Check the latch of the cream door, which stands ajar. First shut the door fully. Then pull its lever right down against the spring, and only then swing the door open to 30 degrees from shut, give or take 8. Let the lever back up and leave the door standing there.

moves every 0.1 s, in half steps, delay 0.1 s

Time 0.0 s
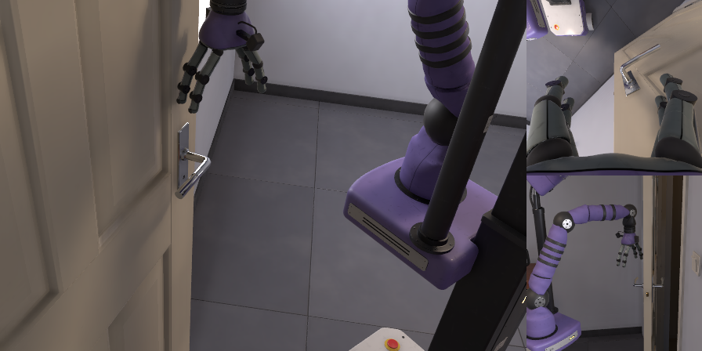C536 R495618476500600500422500437126t518426647i518574647m482574647r482426647e575558497

hold
R504502495500504500500t500506500i500494500m500494500r500506500
R507506489499508503500t500512500i500489500m500489500r500511500
R513510483499514505500t500511500i500489500m500489500r500511500
R519512477500520507500t500509499i500489499m500489499r500511499
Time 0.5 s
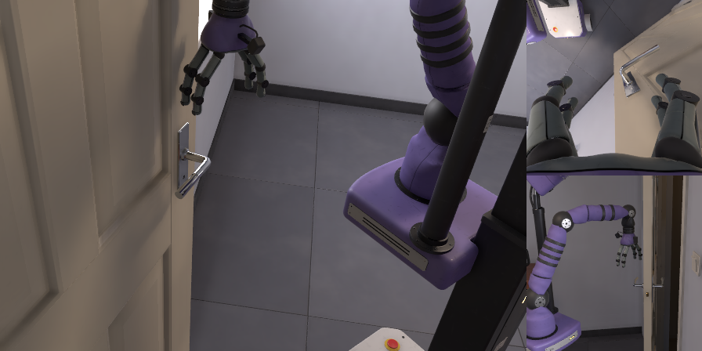C536 R497619474498600500418498442111t518437647i518564647m482564647r482436647e578557497

R520512475500520507500t500506500i500489500m500489500r500511500
R517512477499518505500t500505500i500489500m500489500r500511500
R510508485498514504500t500506500i500488500m500488500r500512500
Rt500507500i500489500m500489500r500511500
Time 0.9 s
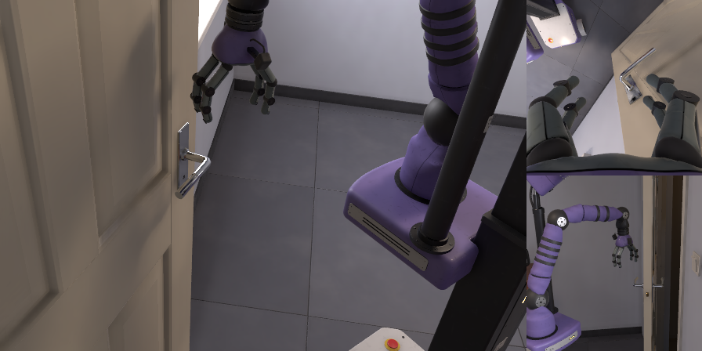C536 R500622469494600499412494453093t518443647i518552647m482552647r482448647e582556497

Rt500508500i500489500m500489500r500511500
Rt500508500i500488500m500488500r500512500
Rt500508500i500495500m500495500r500505500
Rt500509500i500495500m500495500r500505500
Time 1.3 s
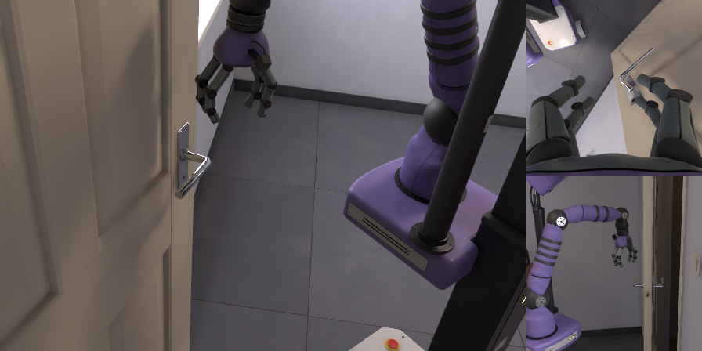C536 R500622469493600499411494454068t518454647i518538647m482538647r482462647e583555497

Rt500509500i500497500m500497500r500503500
Rt500501500
R499502498503504501500t500508499i500484497m500484497r500516497
R495508496504510502500t500504500i500499500m500499500r500501500
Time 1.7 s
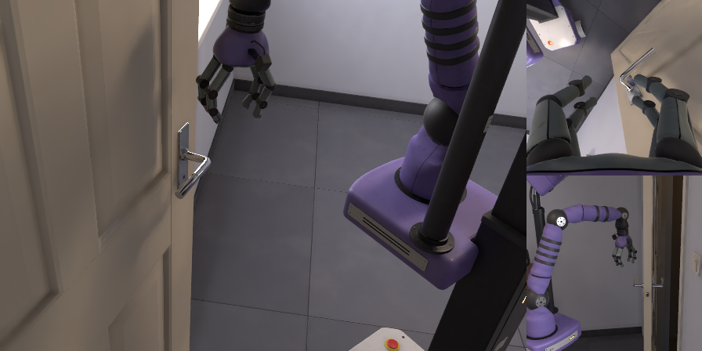C536 R500622469493600500411494455056t518461647i518533646m482533646r482467646e582555496

R493516492505518504500t500509499i500491498m500491498r500509498
R490524490506526506500t500500501i500507501m500507501r500493501e490504499
R485528486505532509500e485506502
R484530484504536511500t500498500e485506497
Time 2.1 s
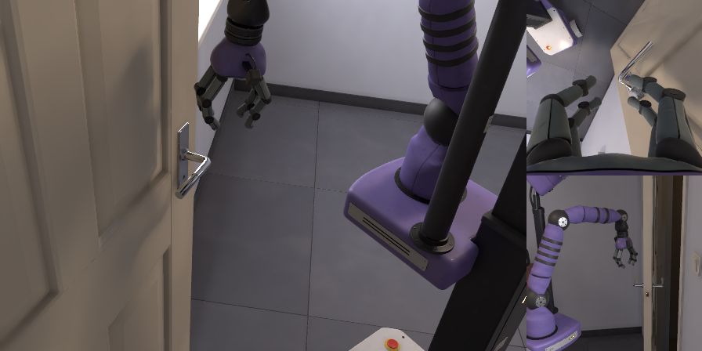C536 R497627467489599505404491473050t518466647i518532646m482532646r482468646e580556496

R484532479503540512500e484508496
R482532473499540514500e484508496
R481532472498540517500e485508497
R485528470497538518500e485508497
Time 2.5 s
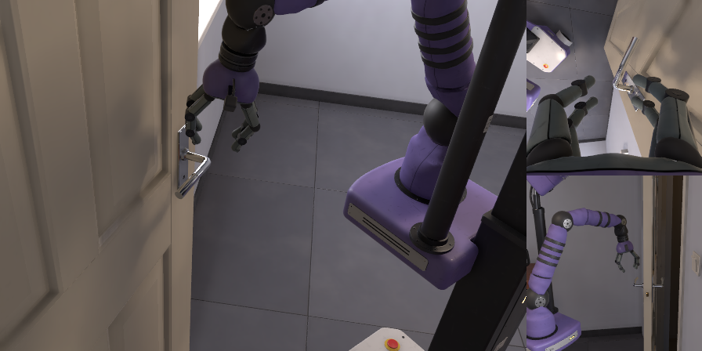C536 R493634461481598511402481503053t518466646i518535647m482535647r482465647e576558495

R486526469495534515500e486508499
R488522472492530514500e487506498
R492518474492526514500e491504501
R495512480494518510500e493504500
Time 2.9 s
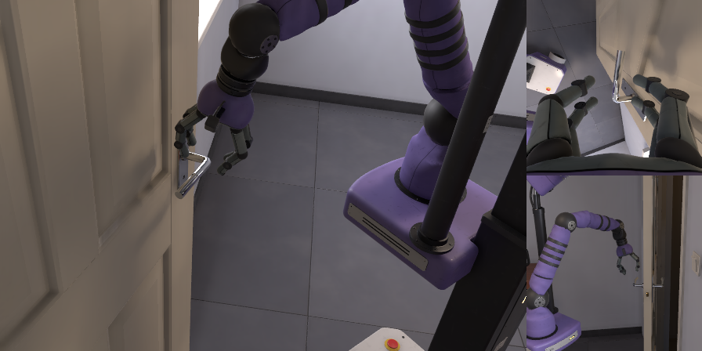C536 R490639455473596511408471527053t518465646i518535647m482535647r482465647e573560494

R495506487496512505500e496502500
R498502492498506504500e498500501
hold
hold
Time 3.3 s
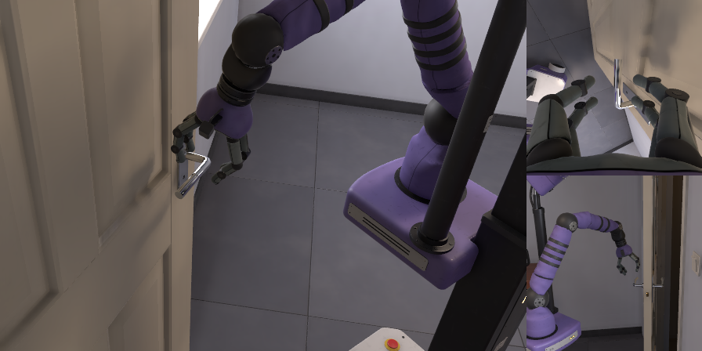C536 R490640453471595511411469533053t518466646i518535647m482535647r482465647e572560494

hold
R491520505t500502500i500498500m500498500r500502500
R480540509t500505500i500495500m500495500r500505500
R474556511
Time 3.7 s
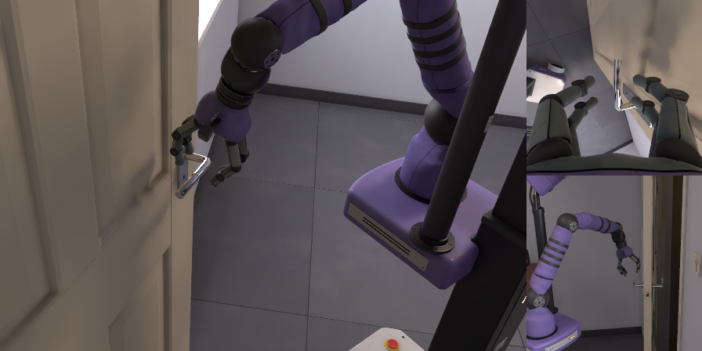C536 R488643454471595511411469532052t518466646i518534647m482534647r482466647e572561494

R474564511t500505500i500495500m500495500r500505500
R475568510t500504500i500495500m500495500r500505500
R479568508t500505500i500495500m500495500r500505500
R485568506t500504500i500495500m500495500r500505500
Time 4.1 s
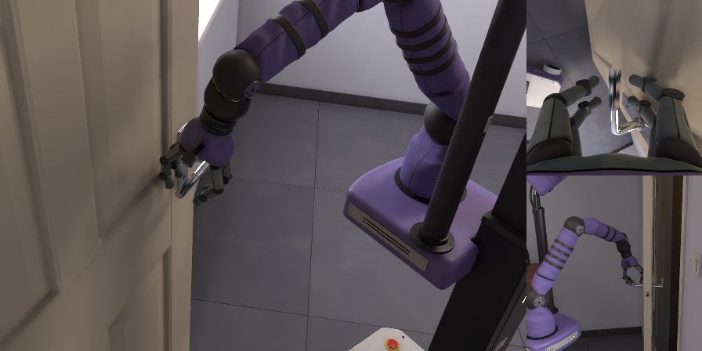C536 R482658456471595511411469532039t518472646i518528647m482528647r482472647e564565493

R490568503t500504500i500495500m500495500r500505500
R495560503t500504500i500495500m500495500r500505500
R497548502t500504500i500495500m500495500r500505500
R491534505t500504500i500495500m500495500r500505500
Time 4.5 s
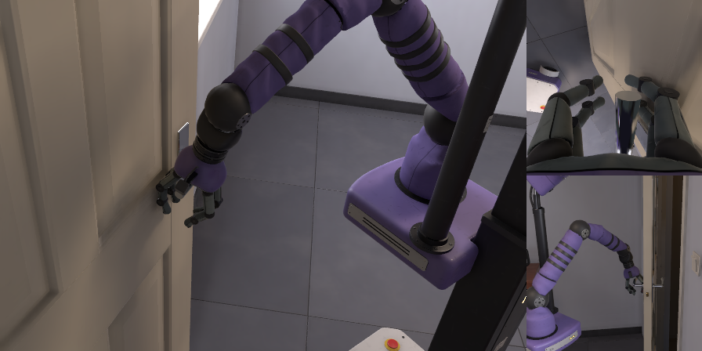C536 R480673457471595511411469532027t518478646i518522647m482522647r482478647e558571490

R484526509502498499500t500504500i500495500m500495500r500505500
R472516516503496498500t500504500i500495500m500495500r500505500
R461512520503494498500t500504500i500495500m500495500r500505500
R446506527503490498500t500504500i500495500m500495500r500505500
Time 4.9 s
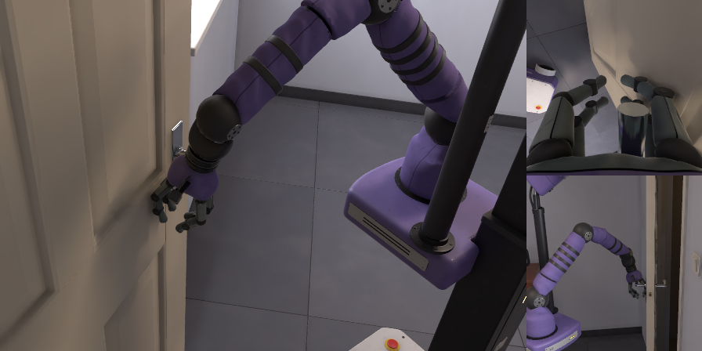C536 R476677459471595512410469530018t518483646i518516647m482516647r482483647e554574490

R436508530505486497500t500504500i500495500m500495500r500505500
R427510533505486497500t500504500i500495500m500495500r500505500
R424512532507486496500t500504500i500495500m500495500r500505500
R428514532510486497500t500504500i500495500m500495500r500505500
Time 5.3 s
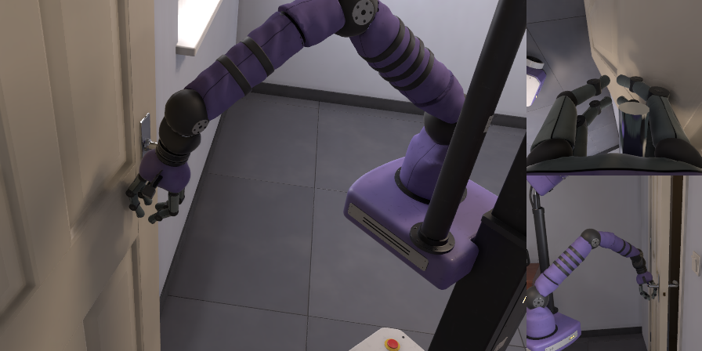C536 R460679466472595514407469518006t518488646i518510647m482510647r482490647e544584493

R435516531512488497500t500504500i500495500m500498500r500505500
R446518527513490499500t500504500i500501500m500501500r500505500
R454518524512490500500t500504500i500502500
R465516523511492498500t500501500i500498499m500498499r500502499
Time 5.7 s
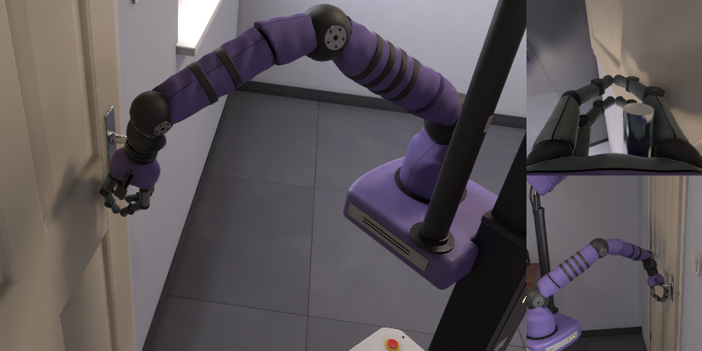C536 R448681471472594520405470509000t518492646i518508647m482509647r482494647e537593492

R471514521512494500500t500505497i500487495m500488495r500510495
R475512517510496501500t500514492i500474487m500475487r500523487
R479512516508498498500t500523486i500465477m500465477r500533477
Rt500518490i500473484m500472484r500527483
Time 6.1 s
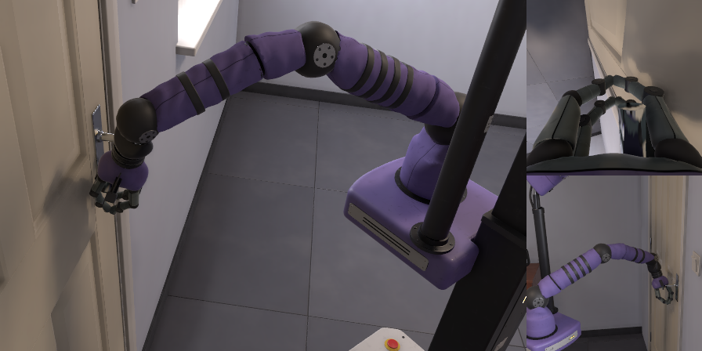C536 R443684475471592526405469503000t518494646i518504646m482506646r482496646e534601490

R488506507t500510494i500484491m500483491r500516490
Rt500503498i500494497m500493497r500506496
Rt500499499i500499499m500498498r500502498
R492504507499500491500r500502498
